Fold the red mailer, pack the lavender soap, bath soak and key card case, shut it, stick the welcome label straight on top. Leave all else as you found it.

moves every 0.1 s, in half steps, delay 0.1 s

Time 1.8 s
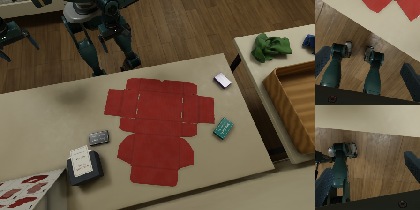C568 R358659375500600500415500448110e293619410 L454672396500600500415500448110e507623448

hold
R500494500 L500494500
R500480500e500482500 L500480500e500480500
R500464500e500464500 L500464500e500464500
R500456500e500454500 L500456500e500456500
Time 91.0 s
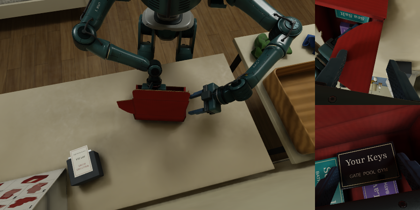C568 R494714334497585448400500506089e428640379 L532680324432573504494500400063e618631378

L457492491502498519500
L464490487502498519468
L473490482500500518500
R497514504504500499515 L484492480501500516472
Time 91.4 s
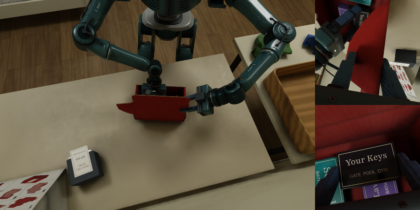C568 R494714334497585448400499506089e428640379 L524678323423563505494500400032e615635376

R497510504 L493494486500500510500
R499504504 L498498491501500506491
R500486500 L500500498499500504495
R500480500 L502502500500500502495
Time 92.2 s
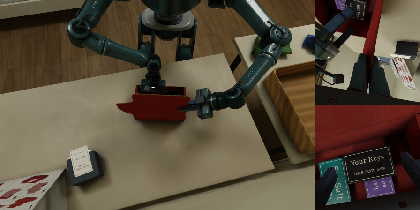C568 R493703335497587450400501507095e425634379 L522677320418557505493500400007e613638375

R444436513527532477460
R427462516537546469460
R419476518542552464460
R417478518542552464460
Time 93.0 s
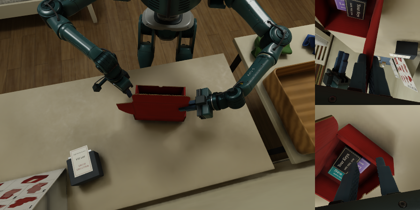C568 R463685341524597495432521570023e399629397 L522677320418557505494500400007e613638376

R433478466530558463500
R438480453528560463500
R454484436525556466500
R467490420527554469500
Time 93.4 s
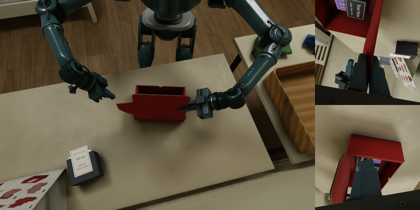C568 R449680331552585499479514597000e395633403 L522677320418557505494500400007e613638376

R489494410526546475500
R506500418520534482500
R511500447512518490500
R504502480
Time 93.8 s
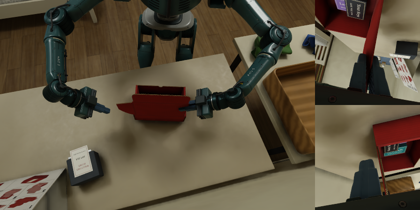C568 R448680316564577497505501600000e403635394 L522677320418557505494500400007e613638376

hold
hold
R535500507e495492503
R564500517500498500516
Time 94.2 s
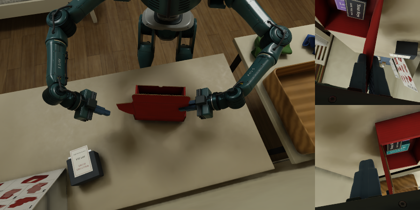C568 R449680315564577497505500600000e405636392 L522677320418557505494500400007e613638376

R559500530
R535500540500500500536
R526500544
R533500541500500498540
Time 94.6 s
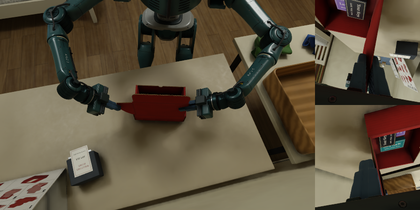C568 R460679323563577497505500600002e401635396 L522677320418557505493500400007e613639376

R545500531501498496540
R552500517499498494540
R557500501500500492540
R558498493500500490527
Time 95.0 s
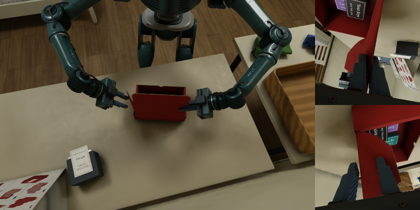C568 R469679327566575497504500600038e400636397 L522677320418557506493500400007e613639376

R557494491499500485500
R551492492499500484493
R543492488500500482500
R534490482498500481475
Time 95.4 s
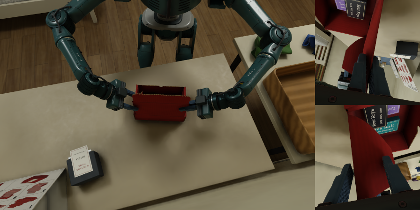C568 R479678326573569497504500600043e403638394 L522677320418557505493500400007e613639375

R524492480499502484500
R514490482499502485477
R507494487498500487500
R502496492500500492493
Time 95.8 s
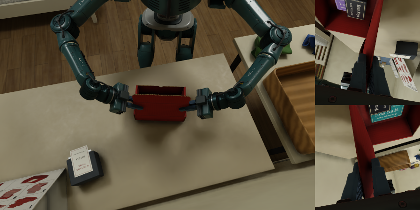C568 R483676322581559497504500600009e406642392 L522677320418557505493500400007e613638376

R499500496
hold
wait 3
R498502498498502500512
R499502504
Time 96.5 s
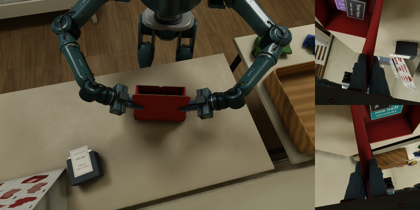C568 R483676322582558498503500600008e407643392 L522677320418557505494500400007e613638375

R500502510500502500526
R499500514
R493494513
R471466504500500508500e484466507
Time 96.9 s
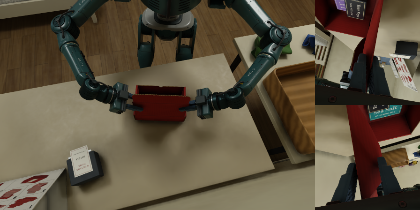C568 R483676324581558497504500600036e405643393 L522677320418557505494500400007e613638375

R447432491498500518464
R445414481485492532500
R458418475473484542500
R479428471460474549500
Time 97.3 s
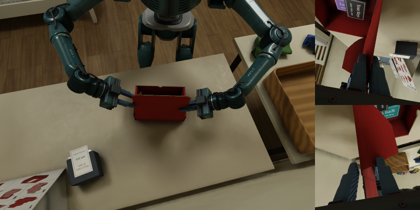C568 R474663322571570495500507600020e404629393 L522677320418557505494500400007e613639376

R494438468452468554500
R510450471452462554500
R526460475457456553500
R545476478463450550500
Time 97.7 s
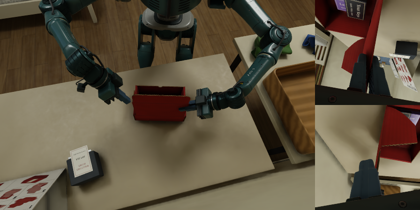C568 R473651317547587483473532591000e409619389 L522677320418557505494500400007e613639376

R563488482469444551500
R573496484472442549500
R576498487474442550500e581462471
R578500489476440548500
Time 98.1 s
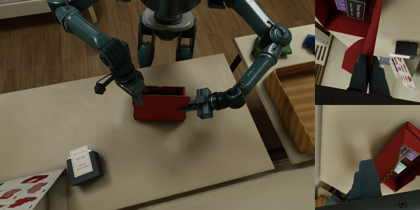C568 R487648313519594473425532558000e427608381 L522677320418557505494500400007e613639376

R583502492478438549500
R586508497483440544500
R586510501490444539500
R555508503495466524500
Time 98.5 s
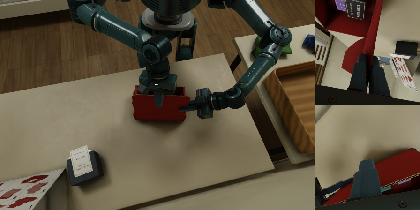C568 R502649312502593464402510520000e442605377 L522677320418557505494500400007e613639376

R520502502498486510500
R498500500
hold
R499502504
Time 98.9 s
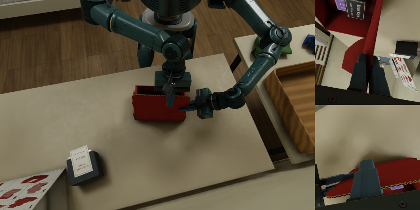C568 R509649312498593462400499504000e449604376 L522677320418557505494500400007e613639376

R501500525500500498500
R503500547500498498500
R503506558 L499502504494498499500
R502512562502500500500 L500502510488498500500
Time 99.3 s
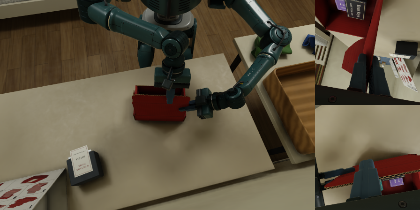C568 R509649317499593462400500503000e446603377 L522677320418557505494500400007e613639376

R503520568504500501500 L501504515484498501500
R503530574 L501504516479498502500
R503544576506500499500 L500508518473498501500
R503556576 L502510521469498500500e530496524
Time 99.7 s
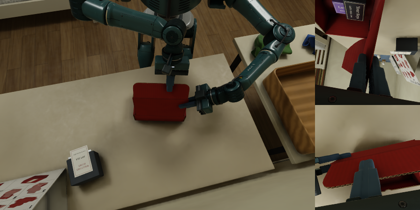C568 R510653331499592462400500503000e440602379 L522678324418557498493487401007e618639379

R503568568508500500500 L502512523467498502500e533496529
R502576562 L504516523465496503500e533500531
R502584560508500500500 L503520525463496503500
R503592558 L503524527461498500500
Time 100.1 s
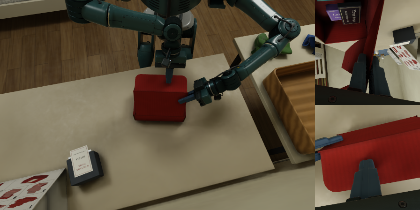C568 R510664345499593465400500503000e437606378 L522679330417554484494463407007e625638385

R501592547508500502500 L503526525459498500500
R502584533508500502500 L504528521461496502500
R499564514 L503522517469498504500
R499548504504500499500 L501520515475500503500
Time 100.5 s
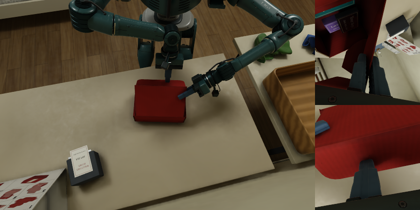C568 R510681355498595468400499503000e438613376 L523684336417546468494436423007e630638390

R498536498504500499500 L499518514479500502500
R498536498504500501500 L498520518479500504500
R498536498504500501500e505514497 L498524520475500503500
R500534498 L498526520473500503500
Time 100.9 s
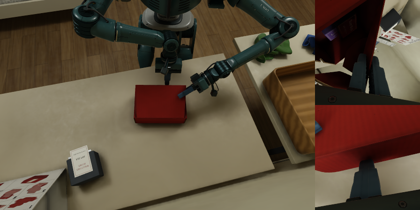C568 R510691356499596471400500503000e438618375 L523688339417536458495420440007e632651398

R500532500502500500500 L500526520475500503500
R501532504 L500526518477500504500
R501532506502500500500 L499528516475500501500
R499524504 L499532514482500498500
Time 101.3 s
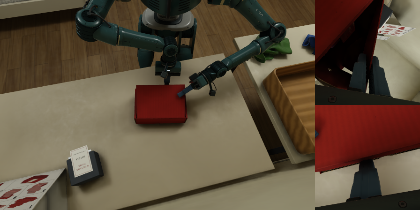C568 R511697358499596474400500502000e439622374 L523692342417525451497409459007e631665408

R499512496
L500534510500502498500
hold
hold
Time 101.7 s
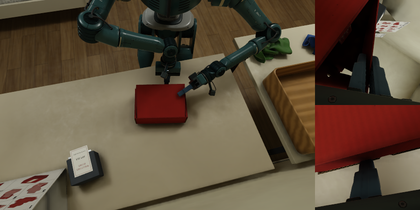C568 R511700360499597475400499502000e440623374 L523692342417522449497407465007e631666410

hold
R496492487496496499500 L499516504504500499500
R493484486494490499500 L500500498508500500500e503494496
R494482478 L499490496512500500500e502486488
R498482471 L499484494512500500500e503480484
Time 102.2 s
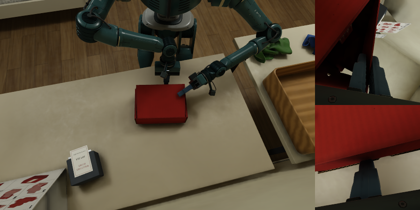C568 R510698359500596473400500499000e438622375 L523692342417524450497408461007e631666409

R500484467 L499484496508502502500e503480486
R500490469 L498490498504502503500e502486490
R500498478 L500496502500502502500
R500504488 L499500506496502501500
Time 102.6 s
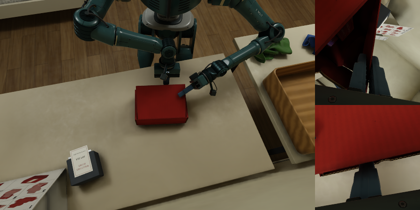C568 R510695354500596473400500498000e437620375 L523690340417528451497411454007e632662406

hold
hold
L497498504498502502500
hold
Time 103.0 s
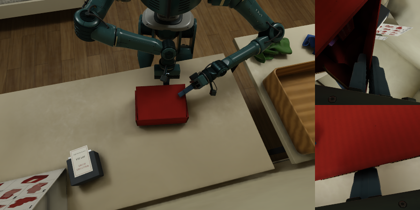C568 R510696353501596473400500498000e437621375 L523690341417527451497410456007e631663407

hold
R500506492498498500500 L499506506490502500500
R500512490500496500500 L498514510482502500500
R499516494 L498520512478502500500
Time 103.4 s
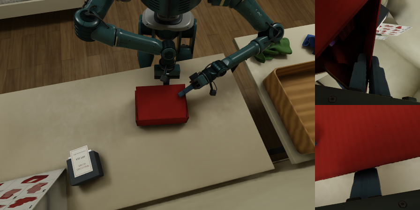C568 R510696353501596473400500497000e437621375 L523691341417525450497409459007e631664408

R499514504500500500500 L497518514478502500500
R500498520 L498512510485502501500
R500472529 L499506506494502501500
R502438509500500500500
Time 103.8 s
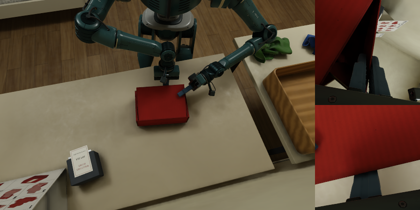C568 R509698356501597474400500496000e437621375 L523694343417518447497404471007e629671414

R501420474504500501500
R503448433506500501500
R502488407506500501500 L498500502
R501524435506500501500 L498502500498502500500
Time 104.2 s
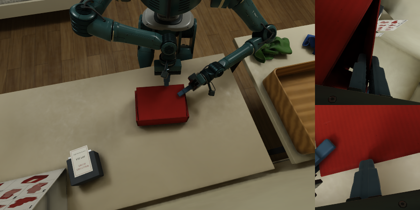C568 R510686351501597476400500496000e437616376 L523694343417518447497404472007e629671414

R501536476 L498502502496502499519
R500526500 L500498502
R500510502 L502494500496500501522
L519492498498500502500
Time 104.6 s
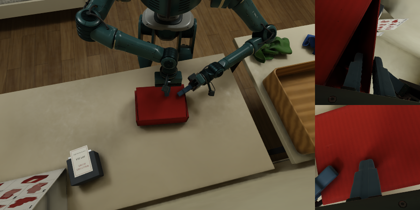C568 R510691343500598479400499496000e439620375 L523694343417518448496404473026e630671414

L541496498
R500506502 L572496498502500500500
R499512504 L592496500504500499500e553398502
R493522507 L596492499508500500500e546392503
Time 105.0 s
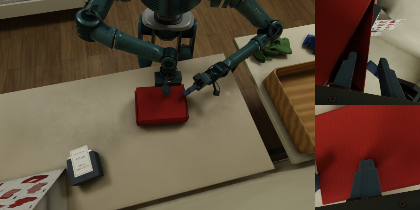C568 R510692343500598479400499496000e439621375 L534693343417518448497404473034e638657415

R486532507 L582490496510500500500
R482540507 L547494497508500500500
R485542505 L516498499
R489538502
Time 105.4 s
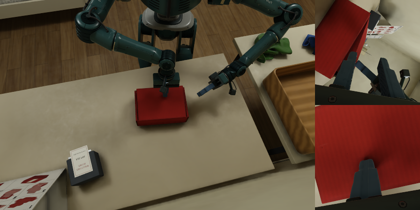C568 R508699344500598479400499496000e437624375 L548692343417521448497406467034e642645416

R496532501
R500520500
R500514500 L498500500
hold
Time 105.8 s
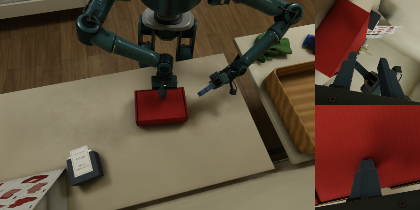C568 R507702344500598478400499496000e437626375 L548691343417521448497406467034e642645416

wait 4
L499500496
hold
hold
hold
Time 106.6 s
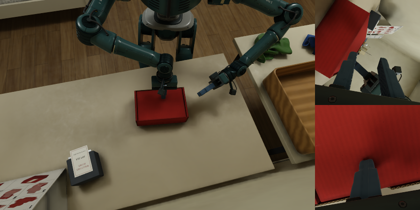C568 R507702344500598479400499496000e437626375 L548691343417521448497406467034e642645416

R500502500 L477474483520496533466
R493490503501502496500 L454446466538492567500
R457480512503514484500 L450434455545490578500
R416472522505526475500 L458432453545490578500
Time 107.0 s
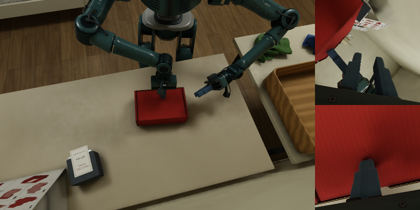C568 R503701345504598480400504500000e431625376 L541683337415500447532420449012e638652411

R392468531504532468500 L470436447545490578500
R393466536500532469500e359490590 L479442443544490576500
R391462543495534473500 L486446438542490576500
R394460550495534476500 L493454435540490573500
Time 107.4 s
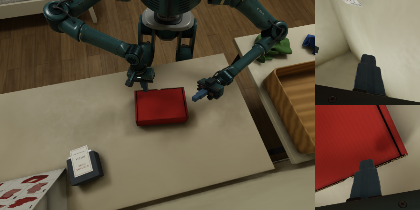C568 R480694352520595477406525523000e402624395 L536670325427473437568470434000e631662405

R397456557492534478500 L499464433540488573500
R405458556489532484500 L503472433540486573500
R443474538494520491500 L505484436539486569500
R481492513498506498500 L509494436538484567500
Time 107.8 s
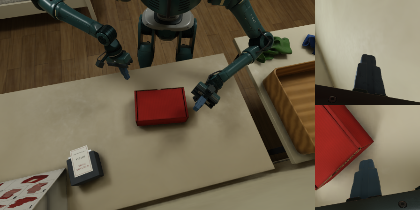C568 R461686363526590466417539540000e384625421 L536663311451461422574528439000e620674401

L511506437538482565500e438546483
L508514442536482562500
L506520450535480560500
L505528456535478558500
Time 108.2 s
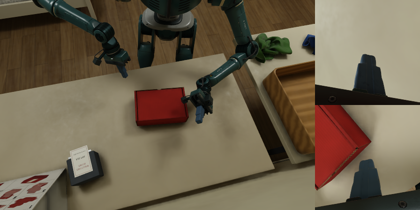C568 R461686363525591466417538540000e384625421 L538665298480467408556573462000e606683397

R500500500 L503536464536476554500
L502540472534474552500
L499544484531470547500
L496546491530470543500
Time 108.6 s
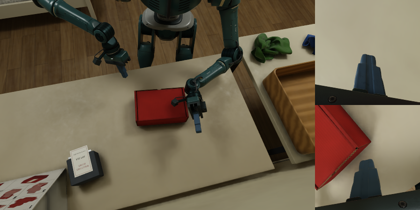C568 R461686363525591466417538540000e384625421 L538673292508488401527596491000e589690396

L494548501529468538500
L492546511528466534500
L489542522528464532500e423506499
L488538528525466527500
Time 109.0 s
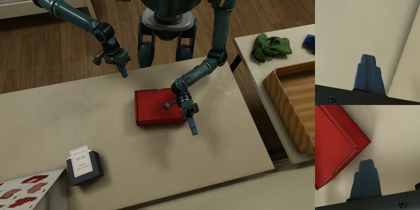C568 R461686363525591466417538540000e384625421 L537683294531514406500599514000e572692396

L494522519515478515500
L498508508
hold
L500500500500500500500
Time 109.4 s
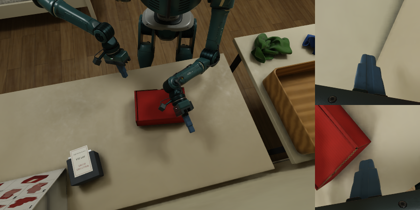C568 R461686363525591466417538540000e384625421 L536686296539522411491597521000e567692396

hold
hold
hold
L500498502
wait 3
B500499499
B502496497
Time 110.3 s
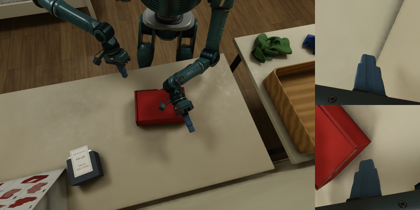C568 R461686363525591466417538540000e384625421 L536686297539522411491597521000e566692396

B503491493
B505485490
B506481486
B508477483
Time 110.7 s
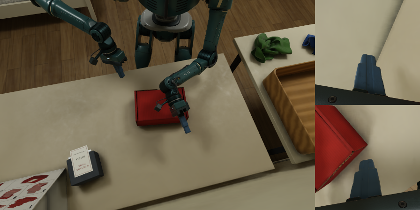C568 R455686363524591466418538542000e377625424 L528686295537522410491597521000e559692393

B509473480
B510469479
B511467477
L500500500 B511465474
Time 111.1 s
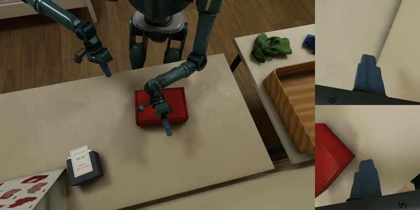C568 R440686364523591464420538546000e367625428 L509686292532522408493597521000e547692389

B512463473
B512461472
B512461473
B512462473
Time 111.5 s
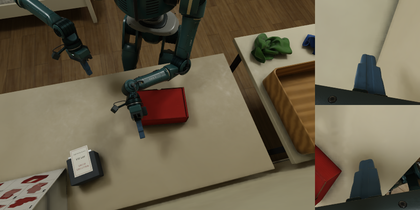C568 R413686367520591463424538553000e344625439 L476686290524522406495597522000e520692383

B512463473
B511465474
B511467476
B510470478
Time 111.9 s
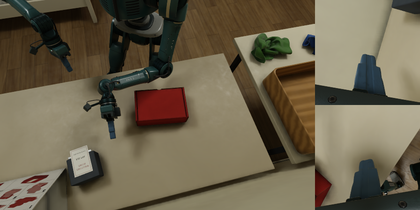C568 R390686372517591461429538559000e328625449 L447686290517522404496597522000e498692379

B509473480
B508476483
B507480486
B505485489
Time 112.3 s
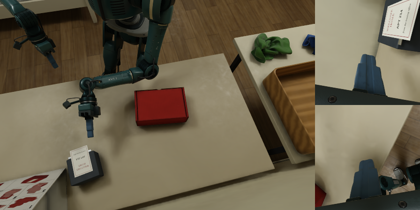C568 R374686377514591460432538563000e317625456 L426686292511522403497597522000e483692378

B503490492
B502495496
hold
hold
